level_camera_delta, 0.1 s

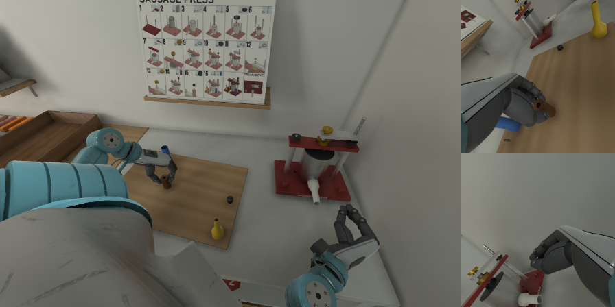R 280 402 236, 21 6 98, 98 1 -21, 0, tips 14 42 123, 22 51 125, 4 50 125. L -229 499 416, 0 100 0, -89 0 -47, 18, tips 15 -30 124, 24 -62 125, 6 -62 125. Base. Head 47 42. Camera 553, 0 67 74, 100 0 0

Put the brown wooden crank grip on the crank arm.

R500500500500500500501t501501499i500498500m500499499 L500488500500500500485t503477492i498513496m500511496 B500500500
